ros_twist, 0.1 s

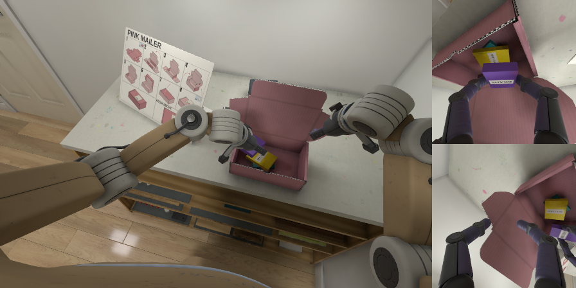R 543 -159 221, 62 2 -79, -60 66 -46, 47, tips 0 -32 146, 0 31 146. L 510 22 107, 51 -28 -82, 47 88 -1, 44, tips 0 26 146, 0 -34 146. Base. Head 16 53. Camera 88 20 652, 57 17 -80, 27 -96 0

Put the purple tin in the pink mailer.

right_twist: {linear: {x: 0.000, y: 0.000, z: 0.000}, angular: {x: 0.00, y: 0.00, z: 0.00}}
right_gripper: {position: 0.047}
right_thumb: {thumb_x: 0.000, thumb_y: 0.000, thumb_z: 0.000}
right_index: {index_x: 0.000, index_y: 0.000, index_z: 0.000}
left_twist: {linear: {x: 0.035, y: -0.090, z: -0.139}, angular: {x: 0.02, y: 0.01, z: 0.19}}
left_gripper: {position: 0.029}
left_thumb: {thumb_x: 0.000, thumb_y: 0.000, thumb_z: 0.000}
left_index: {index_x: 0.000, index_y: 0.000, index_z: 0.000}
cmd_vel: {linear: {x: 0.000, y: 0.000}, angular: {z: 0.00}}
head: {pan: 0.00, tilt: 0.00}
